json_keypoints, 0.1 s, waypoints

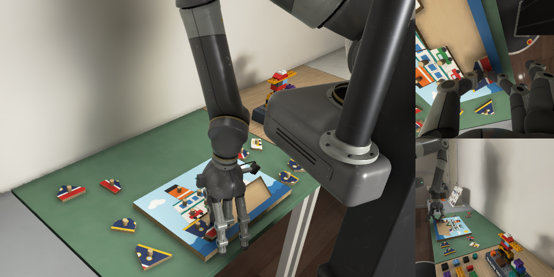R 234 191 59, 0 0 -100, -100 5 0, 7, tips 0 -15 175, 30 94 177, 0 15 177, -30 95 176. Base. Camera -436 630 782, 74 -43 -52, -45 -89 9
{"arm": {"points": [233.7, 191.4, 179.5, 247.4, 190.5, 59.5, 220.4, 192.0, 59.5], "thumb": [0.0, -14.9, 175.2], "index": [30.3, 94.1, 176.6], "middle": [0.0, 15.4, 177.2], "ring": [-30.3, 94.8, 176.2]}, "base": [0.0, 0.0, 0.000]}

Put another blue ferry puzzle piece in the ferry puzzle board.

{"arm": {"points": [236.0, 191.3, 176.0, 246.3, 190.5, 56.0, 226.3, 191.7, 56.0], "thumb": [0.0, -6.7, 171.7], "index": [30.3, 94.0, 176.7], "middle": [0.0, 2.7, 171.6], "ring": [-30.3, 94.8, 176.1]}, "base": [0.2, 0.0, 0.000]}
